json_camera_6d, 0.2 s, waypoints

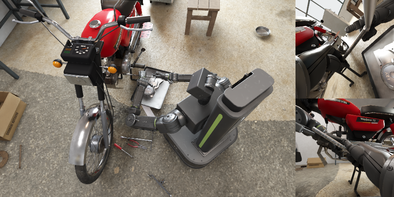R 31 -164 1580, -86 47 20, -51 -79 -34, 0, tips 54 81 66, 19 38 47, 4 37 44, -11 36 39, -24 37 42. L -41 -183 1575, -17 13 98, -14 98 -15, 0, tips 10 -46 98, 16 -32 100, 5 -38 51, -9 -36 47, -18 -35 43. Base. Camera 1551, -7 -47 -88
{"right": {"position": [0.031, -0.164, 1.580], "rotation": [0.003, 0.396, -0.918, -0.506, -0.791, -0.343], "gripper": 0.000, "thumb": [0.054, 0.081, 0.066], "index": [0.019, 0.038, 0.047], "middle": [0.004, 0.037, 0.044], "ring": [-0.011, 0.036, 0.039], "little": [-0.024, 0.037, 0.042]}, "left": {"position": [-0.041, -0.183, 1.575], "rotation": [0.975, 0.163, 0.153, -0.140, 0.978, -0.154], "gripper": 0.000, "thumb": [0.010, -0.046, 0.098], "index": [0.016, -0.032, 0.100], "middle": [0.005, -0.038, 0.051], "ring": [-0.009, -0.036, 0.047], "little": [-0.018, -0.035, 0.043]}, "base": [0.000, 0.000, 0.000]}

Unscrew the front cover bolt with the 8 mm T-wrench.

{"right": {"position": [0.029, -0.165, 1.581], "rotation": [-0.003, 0.392, -0.920, -0.508, -0.793, -0.336], "gripper": 0.000, "thumb": [0.054, 0.080, 0.067], "index": [0.020, 0.041, 0.047], "middle": [0.004, 0.040, 0.044], "ring": [-0.011, 0.038, 0.038], "little": [-0.025, 0.038, 0.042]}, "left": {"position": [-0.043, -0.183, 1.574], "rotation": [0.975, 0.166, 0.150, -0.143, 0.978, -0.151], "gripper": 0.000, "thumb": [0.024, -0.078, 0.070], "index": [0.025, -0.001, 0.068], "middle": [0.005, -0.038, 0.053], "ring": [-0.009, -0.036, 0.046], "little": [-0.018, -0.035, 0.043]}, "base": [0.000, 0.000, 0.000]}
